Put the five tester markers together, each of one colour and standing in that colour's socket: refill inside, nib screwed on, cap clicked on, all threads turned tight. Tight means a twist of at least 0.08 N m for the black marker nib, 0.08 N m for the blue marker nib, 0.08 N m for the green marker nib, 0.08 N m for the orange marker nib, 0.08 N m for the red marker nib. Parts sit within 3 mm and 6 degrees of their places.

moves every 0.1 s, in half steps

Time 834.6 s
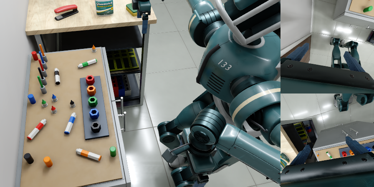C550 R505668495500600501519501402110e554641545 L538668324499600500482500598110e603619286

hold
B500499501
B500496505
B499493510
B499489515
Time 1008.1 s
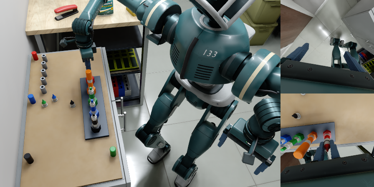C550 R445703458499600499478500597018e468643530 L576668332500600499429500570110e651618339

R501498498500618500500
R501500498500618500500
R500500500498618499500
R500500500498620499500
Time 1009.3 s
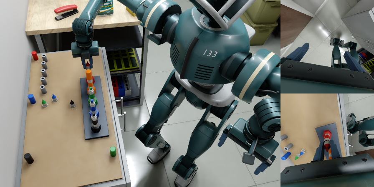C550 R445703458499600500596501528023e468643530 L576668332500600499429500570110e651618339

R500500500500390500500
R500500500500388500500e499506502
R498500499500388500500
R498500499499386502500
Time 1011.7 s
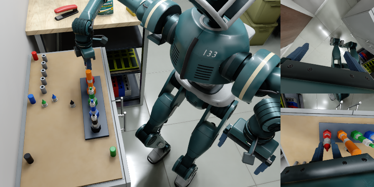C550 R445703457499600499549500413024e468643530 L576668332500600499429500570110e651618339

hold
R500500500500500500500
hold
R500500500500504500488
R500502500500518500500
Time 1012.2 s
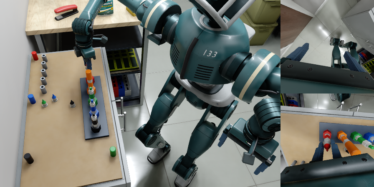C550 R445703458500600499549500413019e468643530 L576668332500600499429500570110e651618339

R500502500500536500500
R500502500500570500500
R500502500500598500492e497508501
R500502500500612500500
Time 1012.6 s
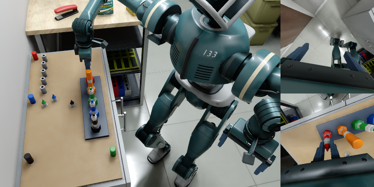C550 R445703458499600500502500400018e468643530 L576668332500600499429500570110e651618339

R500502500498616499500
R500502500498614499500
R500502500500614500500
R500502500500614500500
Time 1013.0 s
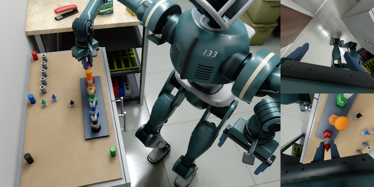C550 R445703457499600500425499434018e468643530 L576668332500600499429500570110e651618339

R500502500498616499500
R500502500498614499500
R500502500498614499500
R500502500498614499500
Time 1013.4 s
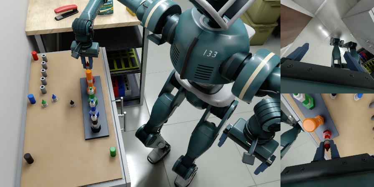C550 R445703458499600500401499515018e468643530 L576668332500600499429500570110e651618339

R500502500498616499500
R500502500498616499500
R500502500498614499500
R500502500498614499500e499506502
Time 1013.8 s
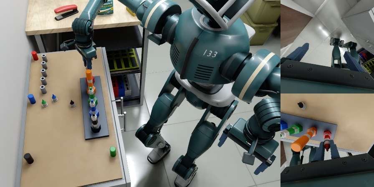C550 R445703458499600499448500585018e468643530 L576668332500600499429500570110e651618339

R501502498498614499500
R501500498500616500500
R500500500501618498500
R500500500498618499500
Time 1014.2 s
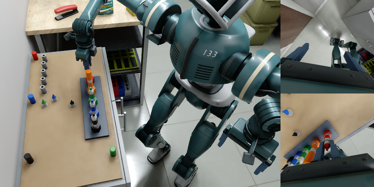C550 R445703458499600500531500595018e468643529 L576668332500600499429500570110e651618339

R500500500498616499500
R500500500498616499500
R500500500498608499500
R500500500500568500500
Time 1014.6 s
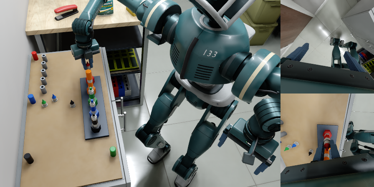C550 R445703457499600499592501539019e468643530 L576668332500600499429500570110e651618339

R500500500500524500500
hold
R500500500500502500500
hold
R500500500500502500522
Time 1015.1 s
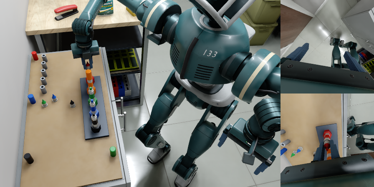C550 R445703457499600499596501530018e468643530 L576668332500600499429500570110e651618339

hold
hold
hold
R500496500
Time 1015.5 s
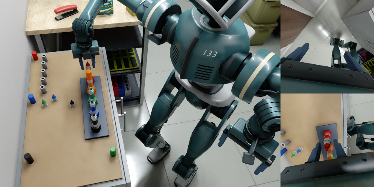C550 R445703457499600499596501529040e468643530 L576668332500600499429500570110e651618339

R500468500
R497440501500498500500
R491432504501492503500
R480444512503486506500
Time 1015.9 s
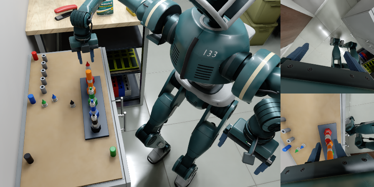C550 R444693458498600499595502531040e469643530 L576668332500600499429500570110e651618339

R451478528506478510500
R420514543507470513500e509500509
R402532551509466514500e508500507
R395534555509464516500e504500505
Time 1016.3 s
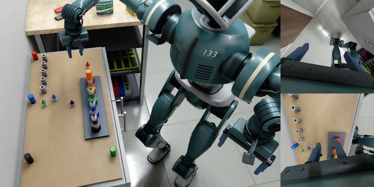C550 R429693466490599503586507551040e470642531 L576668332500600499429500570110e651618339

R395538559512464516500
R393536558514464517500
R393538558515464515500
R392536557515464515500
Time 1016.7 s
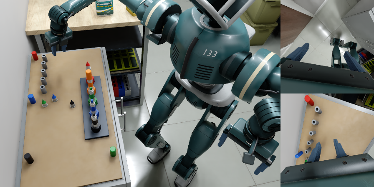C550 R406701479478597508568510573040e469643530 L576668332499600499429500570110e651618339

R391536559517464516500
R392536557517464516500
R394534557519464515500
R401534553520468513500
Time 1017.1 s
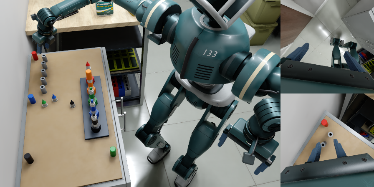C550 R382708491465593512545505589040e464646525 L576668332499600499429500570110e651618339

R425536541515476510500
R454534525508484507500
R477522513504492505500
hold
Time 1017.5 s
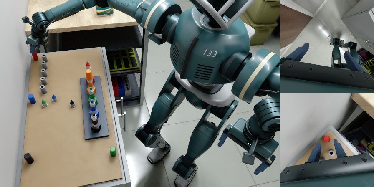C550 R371715498459590514533500594040e460650521 L576668332499600499429500570110e651618339

hold
hold
R492522502
R484544505
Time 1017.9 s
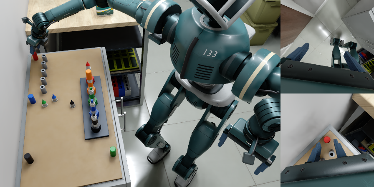C550 R370717498459590514533500594040e460651520 L576668332499600499429500570110e651618339

R479550505
R481542506
R491524504
R497508501
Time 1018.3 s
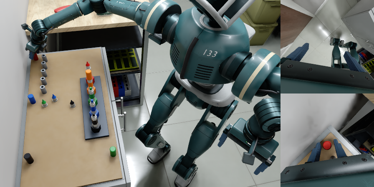C550 R367726499459590514533500594040e457655516 L575668332500600499429500570110e651618339

hold
hold
R500500500500500500460
hold
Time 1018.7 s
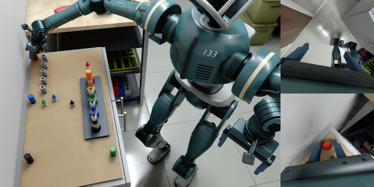C550 R366726499459590514533500594034e457655516 L576668332500600499429500570110e651618339

hold
hold
hold
hold
R500494500
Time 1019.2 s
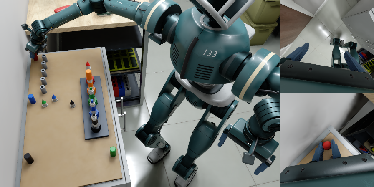C550 R366726499459590514533500594023e457655516 L576668332500600499429500570110e651618339

R500464500501494498500
R505432496500486496500
R530418482500472491500
R559420466502458488500
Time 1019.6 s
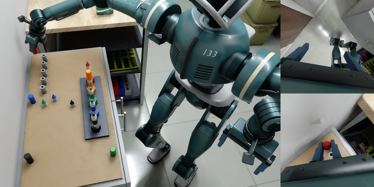C550 R371711496461592508517498598023e460650520 L575668332500600499429500570110e651618339

R585436453500448487500
R606452443498442487500
R614460437499440490500e551468548
R617460436499440490500e549476540
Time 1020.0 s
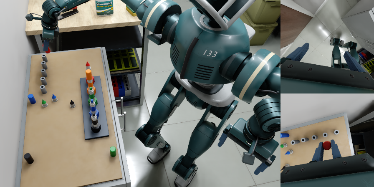C550 R394700484467594493474498597023e470642531 L576668332500600499429500570110e651618339

R613460438495440493500e547480535
R613460438494438494500e548482533
R614460437494440499500e547486530
R614458437493440501500e543492526
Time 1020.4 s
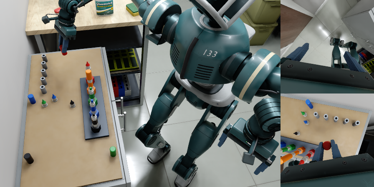C550 R418690471475594477434501575023e481638539 L576668332500600499429500570110e651618339

R614456437491440504500
R610458439490442506500
R597466446490448506500
R578476456490458506500
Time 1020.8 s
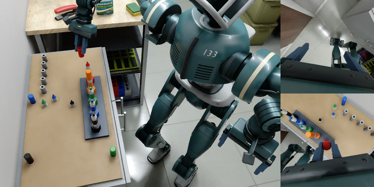C550 R441682459483591463409500542023e489637543 L576668332500600499429500570110e651618339

R547506473494472503500
R517534489496486503500
R505530496
R500510500500498500500
